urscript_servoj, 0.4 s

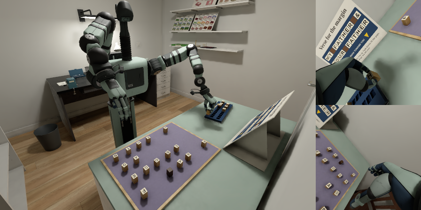R joints 165 -13 -38 115 -39 -18 -2, 482 -291 303, 0 0 -100, 100 0 0, 81, tips 13 -10 103, 18 89 104, 3 90 105, -11 90 102. L joints 133 54 32 115 41 18 -34, 510 307 92, 0 0 -100, -100 -8 0, 7, tips 13 -26 104, 13 -53 105, 6 -37 53, -9 -35 47. Torso joints 692. Base. Camera 924 -498 561, -67 59 -45, 66 75 -1
servoj([2.8737, -0.2331, -0.6590, 2.0004, -0.6813, -0.3206, -0.0386]) # right
rq_move(0) # right
set_thumb([0.013, -0.010, 0.103]) # right
set_index([0.018, 0.089, 0.104]) # right
set_middle([0.003, 0.090, 0.105]) # right
set_ring([-0.011, 0.090, 0.102]) # right
servoj([2.3223, 0.9427, 0.5580, 2.0134, 0.7187, 0.3227, -0.5972]) # left
rq_move(234) # left
set_thumb([0.013, -0.026, 0.104]) # left
set_index([0.013, -0.053, 0.105]) # left
set_middle([0.006, -0.037, 0.053]) # left
set_ring([-0.009, -0.035, 0.047]) # left
set_torso([0.692])
set_base([0.000, 0.000, 0.0000])

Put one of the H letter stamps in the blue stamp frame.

servoj([2.8712, -0.2331, -0.6586, 2.0015, -0.6802, -0.3172, -0.0397]) # right
servoj([2.3832, 1.1371, 0.4820, 1.8050, 0.6879, 0.1910, -0.8842]) # left
rq_move(255) # left
set_thumb([0.014, -0.040, 0.100]) # left
set_index([0.015, -0.038, 0.100]) # left
set_ring([-0.009, -0.035, 0.048]) # left
set_torso([0.693])
set_base([0.000, 0.000, 0.0003])
